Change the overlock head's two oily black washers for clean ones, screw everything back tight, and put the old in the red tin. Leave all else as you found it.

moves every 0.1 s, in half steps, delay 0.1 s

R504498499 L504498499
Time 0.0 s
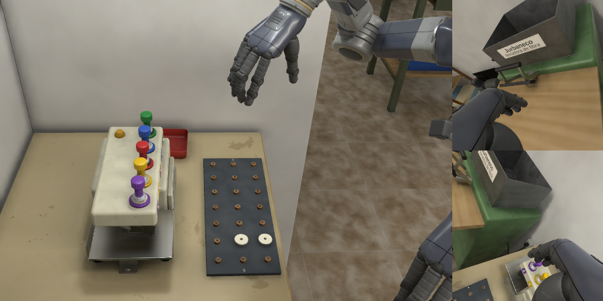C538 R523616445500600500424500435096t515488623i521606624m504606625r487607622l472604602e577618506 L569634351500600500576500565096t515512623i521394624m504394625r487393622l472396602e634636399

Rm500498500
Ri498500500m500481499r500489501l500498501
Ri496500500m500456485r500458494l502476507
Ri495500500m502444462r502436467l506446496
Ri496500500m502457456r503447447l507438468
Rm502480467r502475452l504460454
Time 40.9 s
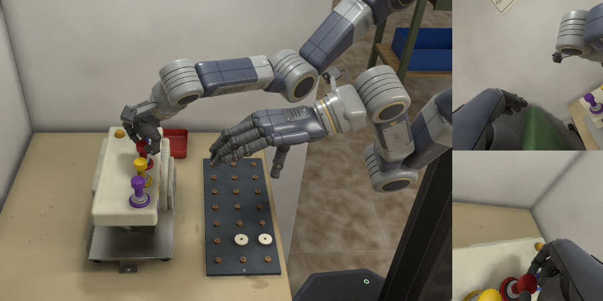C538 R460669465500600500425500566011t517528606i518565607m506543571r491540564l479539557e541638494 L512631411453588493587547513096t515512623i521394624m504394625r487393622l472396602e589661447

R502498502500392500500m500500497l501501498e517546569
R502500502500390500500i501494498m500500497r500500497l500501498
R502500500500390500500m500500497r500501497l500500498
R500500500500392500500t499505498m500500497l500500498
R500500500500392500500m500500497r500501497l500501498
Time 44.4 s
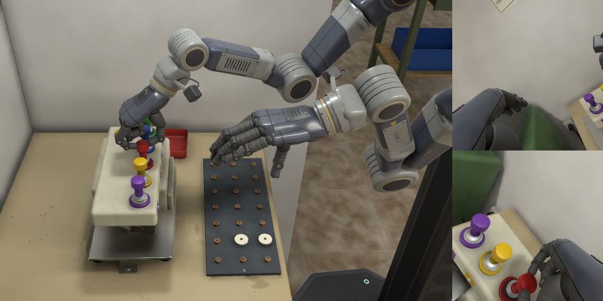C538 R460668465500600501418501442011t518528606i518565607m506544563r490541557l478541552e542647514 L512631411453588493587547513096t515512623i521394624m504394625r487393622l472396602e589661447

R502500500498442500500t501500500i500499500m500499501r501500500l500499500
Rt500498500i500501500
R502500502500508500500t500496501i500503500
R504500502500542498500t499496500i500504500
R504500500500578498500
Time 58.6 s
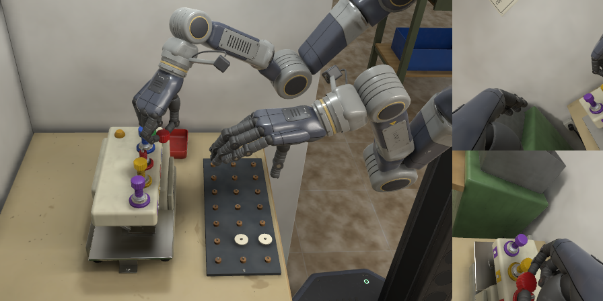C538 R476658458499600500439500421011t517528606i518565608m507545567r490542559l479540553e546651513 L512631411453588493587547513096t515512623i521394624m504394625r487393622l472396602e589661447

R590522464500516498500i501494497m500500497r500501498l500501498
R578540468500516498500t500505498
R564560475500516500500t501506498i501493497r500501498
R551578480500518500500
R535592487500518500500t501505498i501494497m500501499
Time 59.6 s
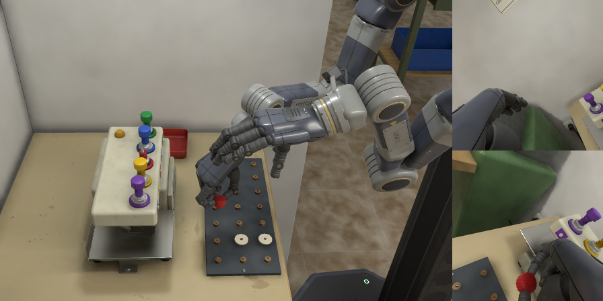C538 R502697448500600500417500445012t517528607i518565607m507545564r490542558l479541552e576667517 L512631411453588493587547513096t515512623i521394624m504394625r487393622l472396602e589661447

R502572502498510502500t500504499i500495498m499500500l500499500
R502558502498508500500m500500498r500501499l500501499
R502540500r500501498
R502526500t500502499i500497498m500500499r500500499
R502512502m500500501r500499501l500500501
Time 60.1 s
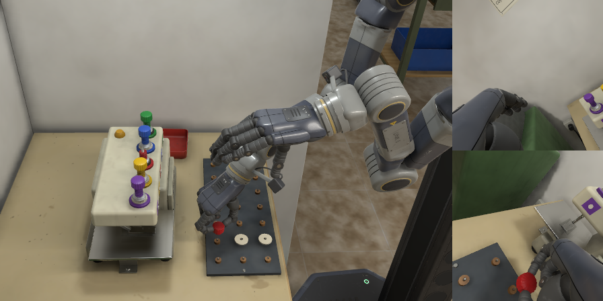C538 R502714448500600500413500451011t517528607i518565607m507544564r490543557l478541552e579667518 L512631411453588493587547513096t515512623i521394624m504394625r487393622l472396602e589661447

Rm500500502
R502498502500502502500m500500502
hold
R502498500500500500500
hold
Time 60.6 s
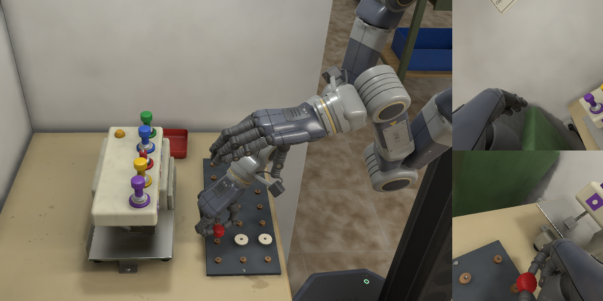C538 R502715448499600500413499452011t517528607i518565607m506544566r490542559l478541553e579668518 L512631411453588493587547513096t515512623i521394624m504394625r487393622l472396602e589661447

hold
R500502500
R500506500502500498500
R500508502
R502508502
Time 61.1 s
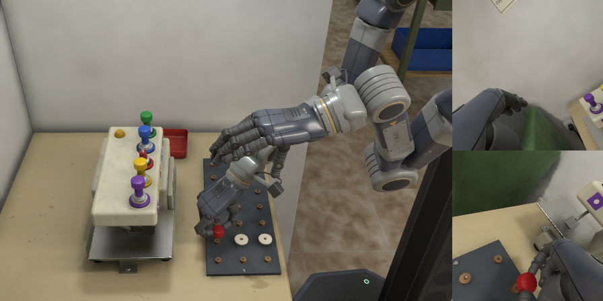C538 R501716448500600500413501451011t517528607i518565607m506544566r490542559l478541553e578667518 L512631411453588493587547513096t515512623i521394624m504394625r487393622l472396602e589661447

R502512500
R502516500
R502512500
R502508500i500498499m500500501r500500501l501499501
Rt500501500i500499500r500500501l500500501
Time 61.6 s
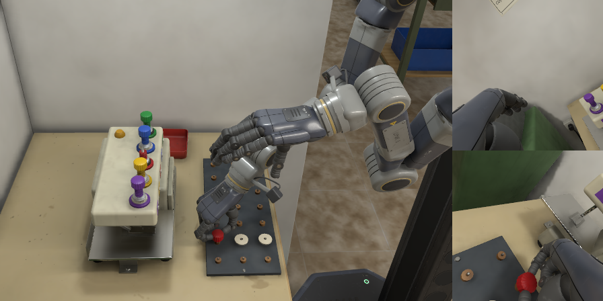C538 R502720448501600500413501451011t517528607i518565607m506544566r490542559l478541553e578667518 L512631411453588493587547513096t515512623i521394624m504394625r487393622l472396602e589661447

Rt500499500i500501500m500500499r500500499l500501500
Rt500497500i500502500m500500499r500500499l500501499
Rt500496501i500503500
Rt499495501i499504500
Rt499496500i499504500m500499504r500500502l501498503
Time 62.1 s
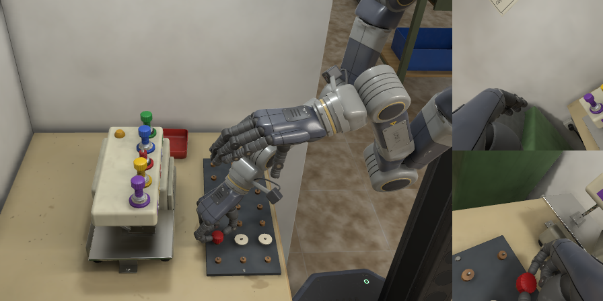C538 R501720448501600500413501451016t517525607i517568607m506544566r490542558l478542553e578667518 L512631411453588493587547513096t515512623i521394624m504394625r487393622l472396602e589661447

Rt500498499m500500506r500500504l500499503
Ri500502500m500500506l500500503
Rm500500505r500500503l500499504
hold
Rr500500502
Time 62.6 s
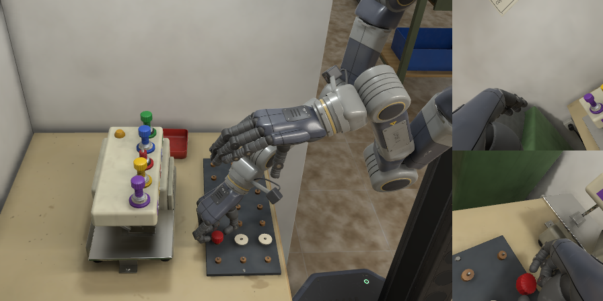C538 R501720448501600500413501451021t517522607i517572607m506544572r490542562l478541557e578667518 L512631411453588493587547513096t515512623i521394624m504394625r487393622l472396602e589661447

Rm500500501r500500502
Rl501500501
Rr500499501
R502498502r500499501
R502488502
R502476500t500504500i500496501r500499501
R502462500t500503500i500498500
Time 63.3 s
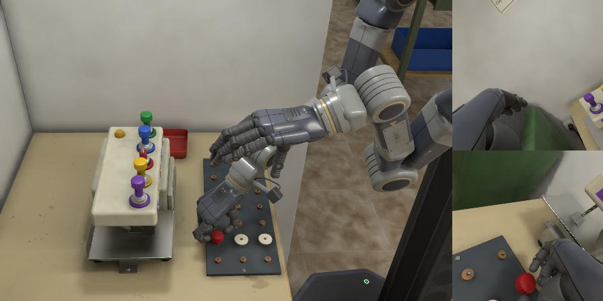C538 R502719448500600500413501451021t517522607i517572607m506544574r490541565l479539560e578667518 L512631411453588493587547513096t515512623i521394624m504394625r487393622l472396602e589661447

R502448500t500503500i500497500
R500430502t500501499
R500414502t500503499i500496499m500500498r500500498l500500498
R500404500t500499500i500499500m499500500r499500500l500499500
R500398500t500501500i500497499m500500499r500500499l500500499
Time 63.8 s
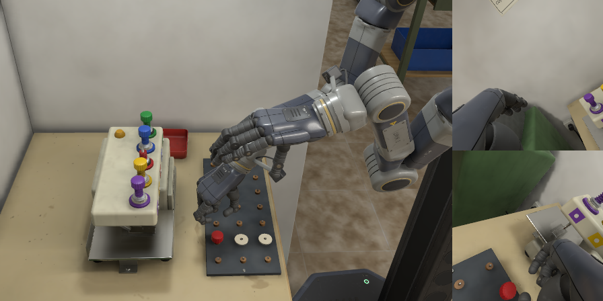C538 R501702448500600500413500451015t517526606i517568607m506544574r490540566l479539559e577667517 L512631411453588493587547513096t515512623i521394624m504394625r487393622l472396602e589661447

R496396502t501499501i500501501m500500501r500500501l500500501
R490398505
R477402510500500500500
R465408517
R450424524
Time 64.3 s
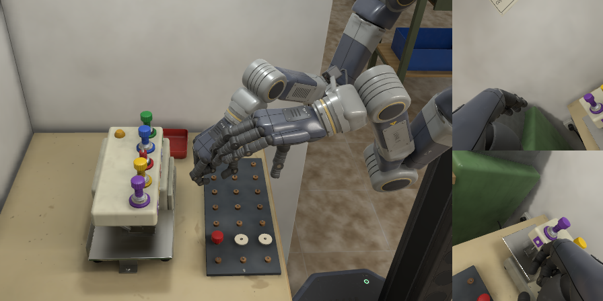C538 R497672450500600500413500451015t518525607i517568608m506544574r490540566l479539560e563661511 L512631411453588493587547513096t515512623i521394624m504394625r487393622l472396602e589661447

R434442529
R420464534
R412482536
R411496538
R415504538
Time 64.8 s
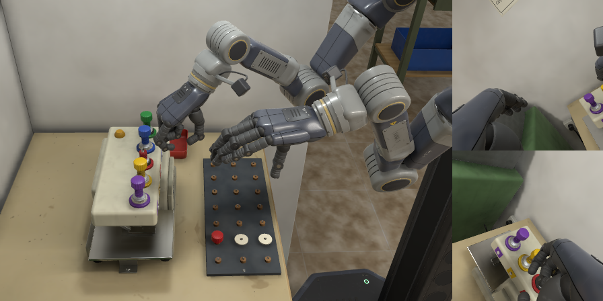C538 R479660457501600500413501451015t518525607i517568608m506544574r490540566l479539560e551654509 L512631411453588493587547513096t515512623i521394624m504394625r487393622l472396602e589661447

R428512531
R444520524
R467530514
R486536507
R498532502
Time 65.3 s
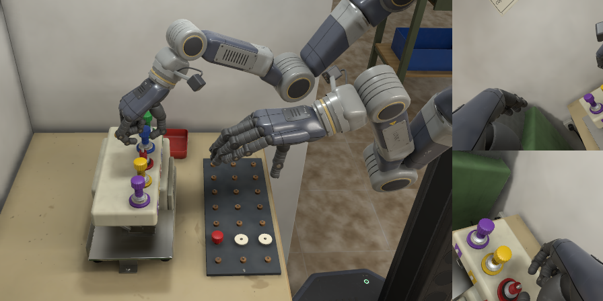C538 R460665465501600500413501451015t518525607i517568608m506544574r490540566l479539560e543648511 L512631411453588493587547513096t515512623i521394624m504394625r487393622l472396602e589661447

R502522500500500502500
R502512500
R502504500
hold
hold
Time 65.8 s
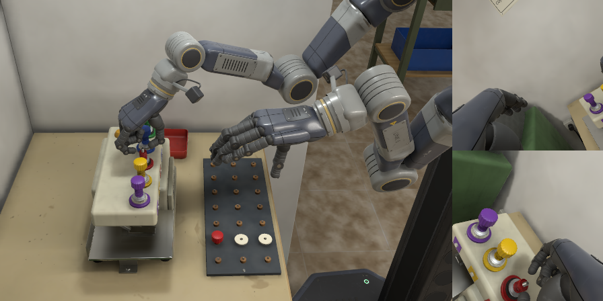C538 R459671465500600500413500451015t518525607i517568608m506544574r490540566l479539560e545650512 L512631411453588493587547513096t515512623i521394624m504394625r487393622l472396602e589661447

R504502500
R504508500
R504512500
R502512500
R502510500
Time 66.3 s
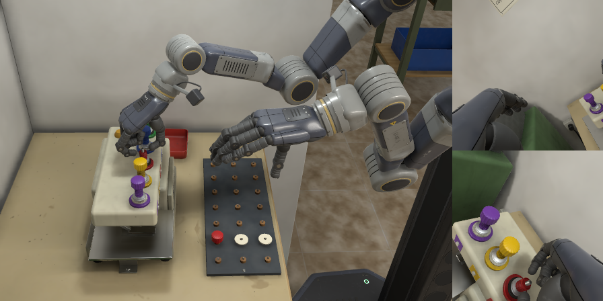C538 R460673465500600500413500451015t518525607i517568608m506544574r490540566l479539560e546650512 L512631411453588493587547513096t515512623i521394624m504394625r487393622l472396602e589661447

R502508500
hold
hold
Rt500505500i500495500
hold
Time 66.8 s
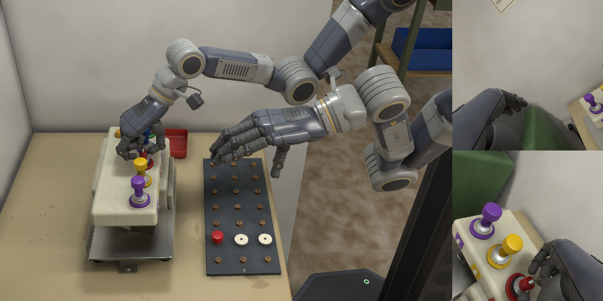C538 R460675465500600500413500451014t518526607i517567608m506544574r490540566l479539560e546651512 L512631411453588493587547513096t515512623i521394624m504394625r487393622l472396602e589661447

Ri501495500
Rt500503500i501494500
Ri501494500
Ri501494500
Rt500499499i500499499
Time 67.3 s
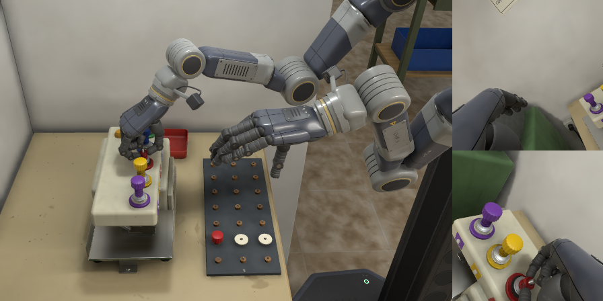C538 R460675465500600500413500451005t518531607i518559609m506544574r490540566l479539560e546651512 L512631411453588493587547513096t515512623i521394624m504394625r487393622l472396602e589661447

Rt500501498i500497498m500500499r500500499l500500499
Rt500504497i500496496m500500497r500500497l500500497
Rt501505498i501494497l501500497
Rm500500497r500500497
Rt500504498i501492497m500500497r500500497l501501497
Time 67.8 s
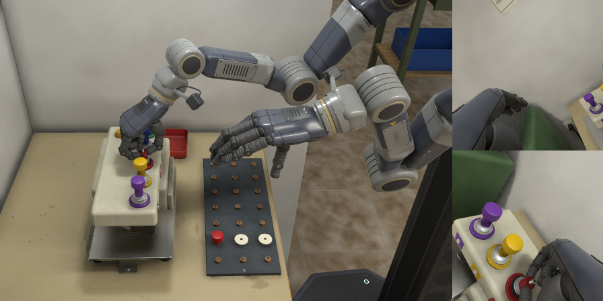C538 R460675465500600500413500451004t518532606i518559608m506544571r490540563l479539557e546651512 L512631411453588493587547513096t515512623i521394624m504394625r487393622l472396602e589661447

Rm500500497
Rm500500497r500500497
Rm500500497r500500497l500500498
hold
R502490500m500500497r500501497l500500498
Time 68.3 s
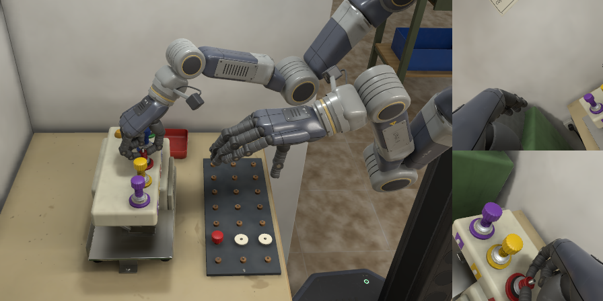C538 R460675465500600500413500451003t518533606i518559608m506544567r490540559l479540554e546651512 L512631411453588493587547513096t515512623i521394624m504394625r487393622l472396602e589661447

R502480500
R504470500
R502466500m500501498r499501499l500501499e488490505
R502464500e486488505
R504466502
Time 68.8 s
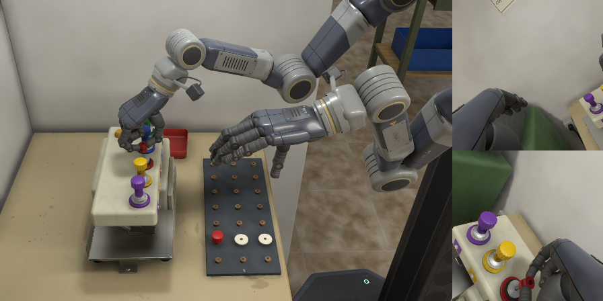C538 R460668465500600500413500451004t518533606i518559609m506544564r490541557l479541552e545649512 L512631411453588493587547513096t515512623i521394624m504394625r487393622l472396602e589661447

R506466502r500502499l500501499
R510464499
R528470498
R550478496
R572486495
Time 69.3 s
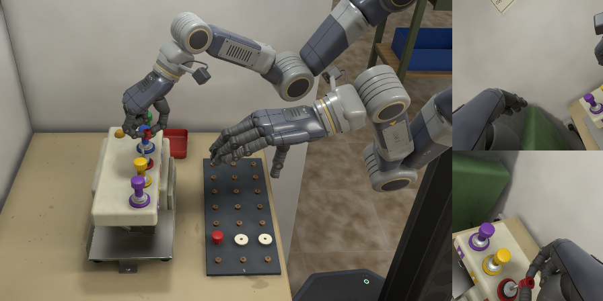C538 R464660465500600500413500451004t518533606i518559609m506545563r490543556l478542551e543648512 L512631411453588493587547513096t515512623i521394624m504394625r487393622l472396602e589661447

R586492494
R594502493500500500500
R598512493
R588530494
R574548493
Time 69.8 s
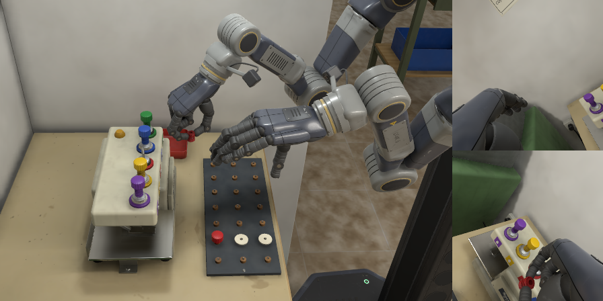C538 R488660463499600500413499452004t518533606i518559609m506545563r490543556l478542551e555658513 L512631411453588493587547513096t515512623i521394624m504394625r487393622l472396602e589661447

R558570494
R544588497
R530596500
R518600501
R508600499
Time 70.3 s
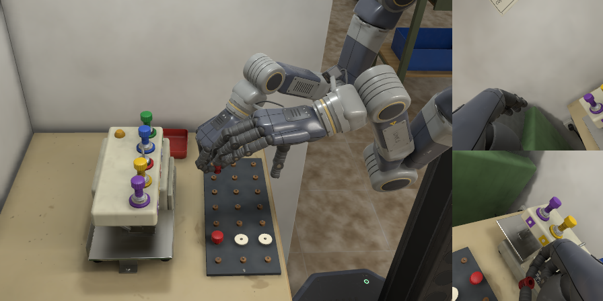C538 R500683462500600500413500451004t518533606i518559609m506545563r490543556l478542551e575667519 L512631411453588493587547513096t515512623i521394624m504394625r487393622l472396602e589661447

R504600500
R502594500
R502584500
R502570502
R502556502
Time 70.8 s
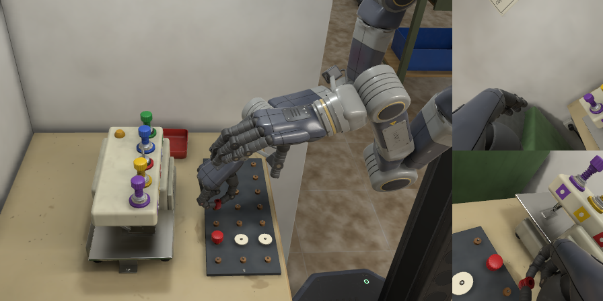C538 R501709462500600500413500451004t518533606i518559609m506545563r490543556l478542551e585669522 L512631411453588493587547513096t515512623i521394624m504394625r487393622l472396602e589661447

R502540502
R502524500
R500510500
Rt499503498i502492495
R502498500
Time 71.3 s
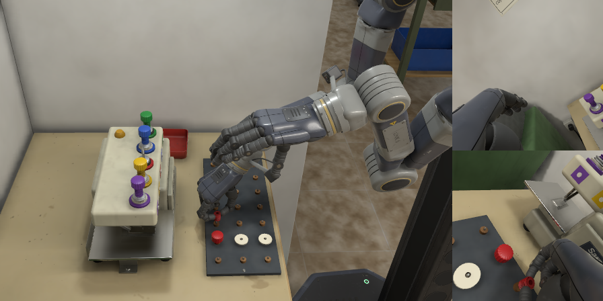C538 R501717462500600500413500451004t518533606i518559609m506545563r490543556l478542551e586669522 L512631411453588493587547513096t515512623i521394624m504394625r487393622l472396602e589661447

hold
hold
R500502500498502500500
R498506500
R500508500500500500500
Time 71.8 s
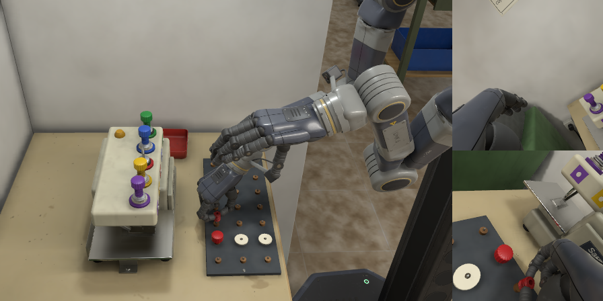C538 R501718462500600499412499452004t518533606i519559608m506545563r490543556l478542551e586669522 L512631411453588493587547513096t515512623i521394624m504394625r487393622l472396602e589661447

R500506500
R502504500
R502504500
R502504500
R502504500i501494497
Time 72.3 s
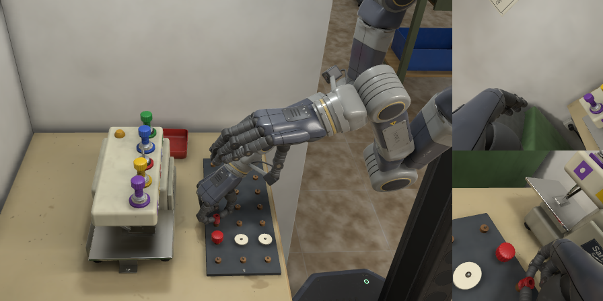C538 R501720462500600500412500452004t518533606i519559608m506545563r490543556l478542551e586669522 L512631411453588493587547513096t515512623i521394624m504394625r487393622l472396602e589661447

Rt500501500i500498499
Rt500499500i500501500
Rt500497500i500502500
Rt500496500i500503500
Rt500495501i500504499
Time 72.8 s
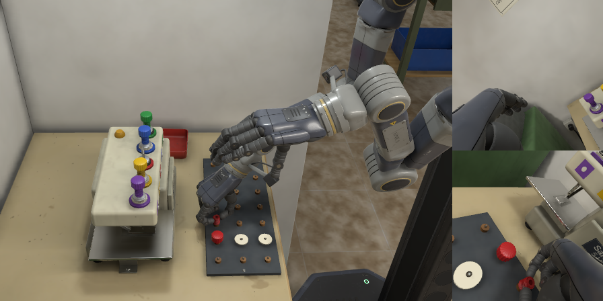C538 R501720462500600500412500452007t517531606i519561609m506545563r490543556l478542551e586669522 L512631411453588493587547513096t515512623i521394624m504394625r487393622l472396602e589661447

Rt500495500i499507499m500499505r500498504l500498504
Rt500497500m500498507r500499504l500499503
Ri499504500m500499509r500498507l501498506
Ri499501500m500500506
Rm500501504r500500504l500500503
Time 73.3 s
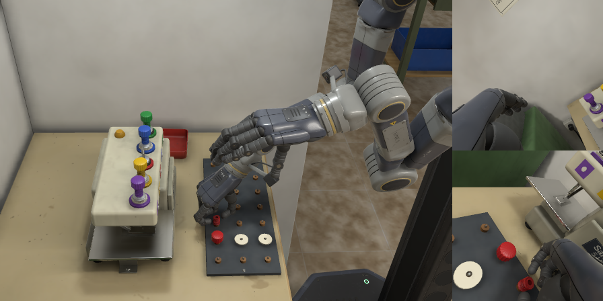C538 R501720462500600500412500452015t517526607i518568608m506543572r490541562l479540556e586669522 L512631411453588493587547513096t515512623i521394624m504394625r487393622l472396602e589661447

Rr500500502l500500502
Rm500500502r500500502l500500502
Rm500500501l501499502
Rr500500502
Rt500499500i500502500
R502490500
R502478500i500501500
R502460500
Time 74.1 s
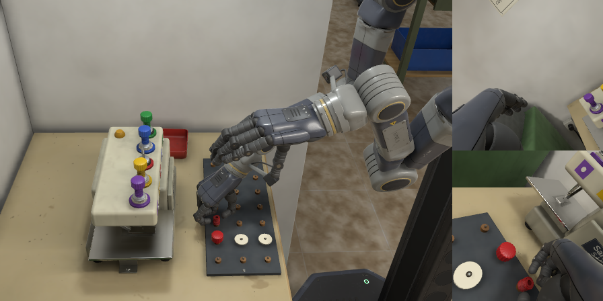C538 R501719462500600500412500452016t517525607i517570608m506544574r490541566l479539559e586669522 L512631411453588493587547513096t515512623i521394624m504394625r487393622l472396602e589661447

R500446500r500499500
R500428500498498498500
R502414502
R502404502498498498500
R500398500498498498500
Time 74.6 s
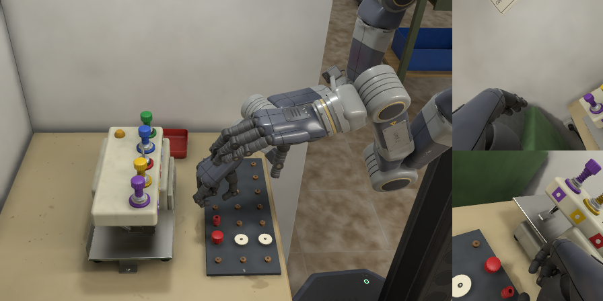C538 R501700462500600498413500451017t518524607i517569608m506544574r490540566l479539559e582668521 L512631411453588493587547513096t515512623i521394624m504394625r487393622l472396602e589661447

R494396500498498498500
R488398501498496498500
R478402502498496496500
R464406503496496496500
R448422506
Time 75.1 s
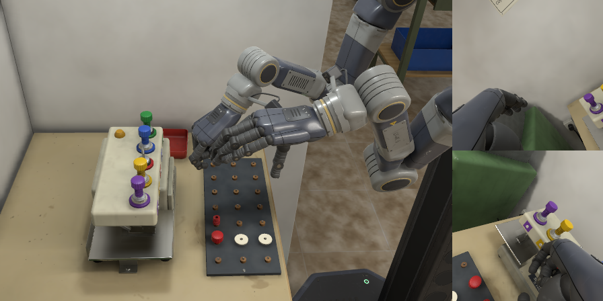C538 R498674462502600496414500449017t518524607i517569608m506544574r490540566l479539559e570665518 L512631411453588493587547513096t515512623i521394624m504394625r487393622l472396602e589661447

R434442507498498498500
R418464508496498498500
R406484509496498498500
R406498509498498498500
R412506508498498500500
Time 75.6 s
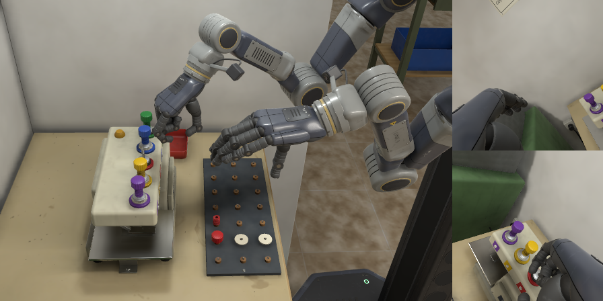C538 R477661464505600493415500447017t518524607i517569608m506544574r490540566l479539559e550654514 L512631411453588493587547513096t515512623i521394624m504394625r487393622l472396602e589661447

R430516507
R450526504498500502500
R472534502
R492540503
R500536502500500500500
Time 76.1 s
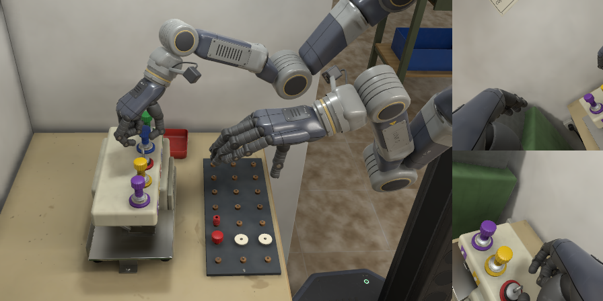C538 R460666465506599492416500446017t517525607i517569608m506544574r490540566l479539559e542647513 L512631411453588493587547513096t515512623i521394624m504394625r487393622l472396602e589661447

R502526500
R502512500
hold
hold
R504506500
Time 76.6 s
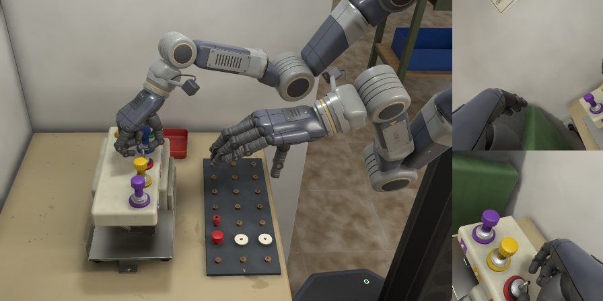C538 R459672465506599492416500446017t517525607i517569608m506544574r490540566l479539559e544649513 L512631411453588493587547513096t515512623i521394624m504394625r487393622l472396602e589661447

R506514500498500502500
R504518500
R502516500
R502514500
R502510500
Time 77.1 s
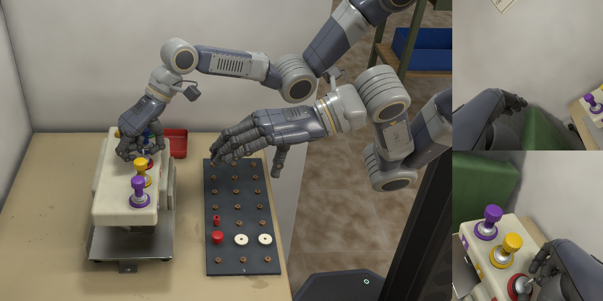C538 R460676465505599491416499446017t517525607i517569608m506544574r490540566l479539559e546650514 L512631411453588493587547513096t515512623i521394624m504394625r487393622l472396602e589661447

hold
hold
Rt500504500i500496500
R502500500t500505500i500495500
hold
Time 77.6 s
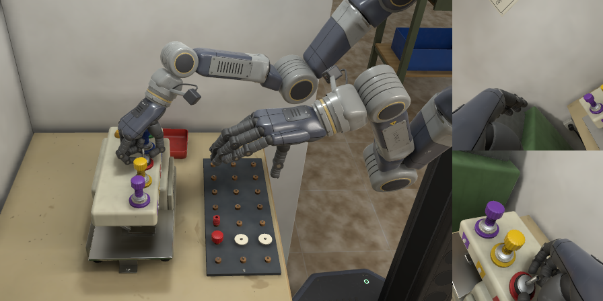C538 R460677465505599491416499446014t518526607i517568608m506544574r490540566l479539559e546651514 L512631411453588493587547513096t515512623i521394624m504394625r487393622l472396602e589661447

Ri501495500
Rt500497500i501495500
Rt500498499i500499499
Rt500501498i500499498m500500499r500500499l500500499
Rt500503498i500498498m500500497r500500497l500500498
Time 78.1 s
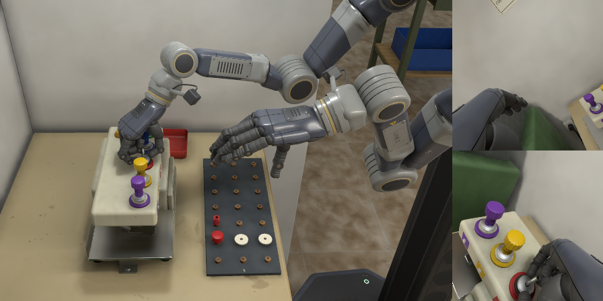C538 R460678465505599491416499446011t517527606i518563607m506544574r490540566l479539559e546651514 L512631411453588493587547513096t515512623i521394624m504394625r487393622l472396602e589661447

Rt500504499i500496499l501500497
Rt500504499m500500497r500500497
Rt500505498i501494498m500500497r500500497l501501497
Rt500506498i501493498m500500497r500500497
Ri501492497m500500497r500500497l500500498
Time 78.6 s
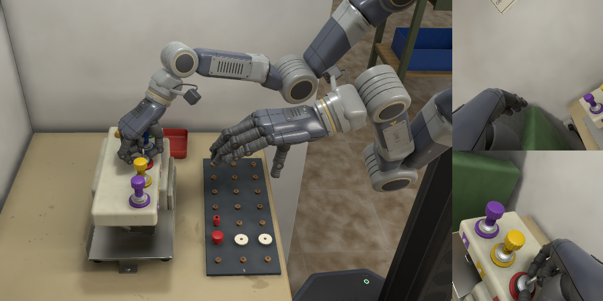C538 R460677465505599491416499446010t517529607i518564608m506544569r490540561l479540555e546651514 L512631411453588493587547513096t515512623i521394624m504394625r487393622l472396602e589661447

Rm500500497r500500497l500500498
hold
R502500502i501493497m500500497r500501498l500501498
R502490502
R502480500
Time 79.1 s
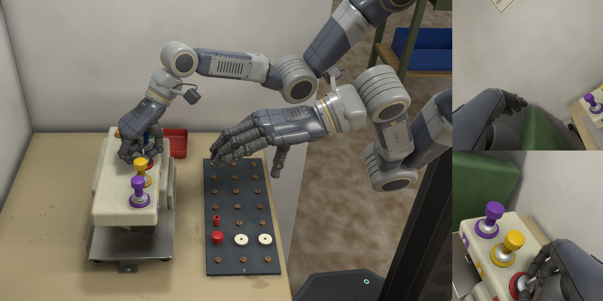C538 R460677465505599491416499446009t517529607i518563608m506544565r491540558l479540552e546651514 L512631411453588493587547513096t515512623i521394624m504394625r487393622l472396602e589661447

R502470500m500501498r499501499l500501499
R504466500
R502464500
R502464500r500501499l500501499
R504464500
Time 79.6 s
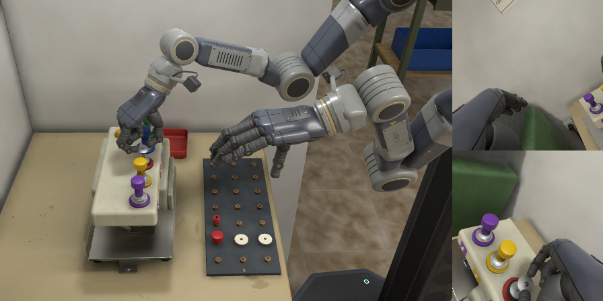C538 R460668465505599491416499446010t517529607i518563608m506545563r490541557l478541551e543648513 L512631411453588493587547513096t515512623i521394624m504394625r487393622l472396602e589661447

R508464501
R523468506r500501499
R543474513
R565484517
R580490520
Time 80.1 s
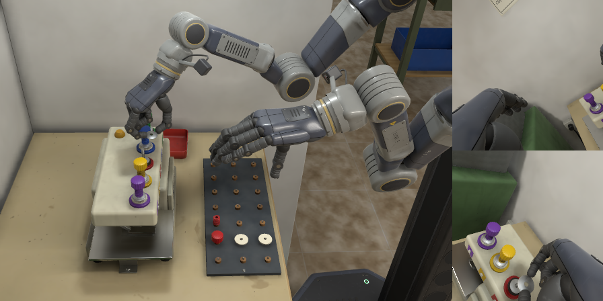C538 R469661467505599491416499446010t517529607i518563608m506545563r490542556l478542551e547652515 L512631411453588493587547513096t515512623i521394624m504394625r487393622l472396602e589661447

R592498524
R598508525502498498500
R590526524
R578544521
R561568518
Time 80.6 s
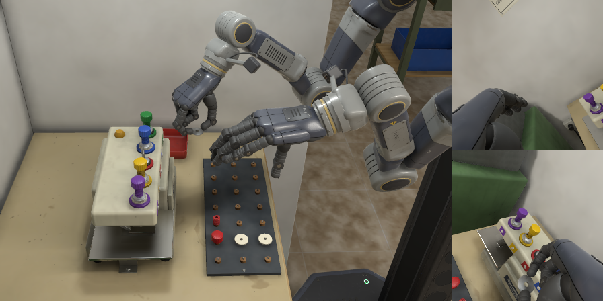C538 R491664473505599491416499445010t517529607i518563608m506545563r490543556l478542551e561661518 L512631411453588493587547513096t515512623i521394624m504394625r487393622l472396602e589661447

R547586513
R533596508
R518600505
R510602501
R504602500
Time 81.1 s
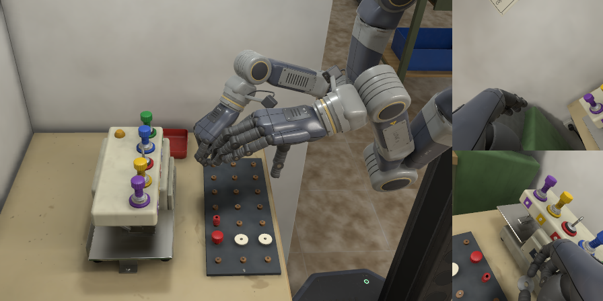C538 R500693476506599491417500445010t517529607i518563608m506545563r490543556l478542551e585669523 L512631411453588493587547513096t515512623i521394624m504394625r487393622l472396602e589661447

R502596500
R502588502
R502574502
R502558500
R502540500
